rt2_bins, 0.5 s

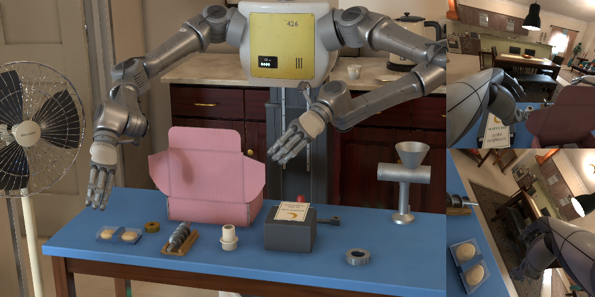R 895 -275 128, 31 -20 -93, 84 51 17, 69, tips 12 9 134, 25 93 136, 7 94 135, -11 94 131. L 689 132 221, 28 -68 -68, -96 -22 -18, 27, tips 15 -29 134, 25 -72 136, 7 -73 136, -11 -73 131. Base. Camera 2389 619 854, -89 -33 -33, -33 94 -4

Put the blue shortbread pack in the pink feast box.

0 113 135 109 182 164 95 86 128 128 128 128 128 128 128 128 128 128 128 128 128 128 128 128 128 128 187 128 128 128 128 128 128 128 128 128 128 128 128 128 128 128
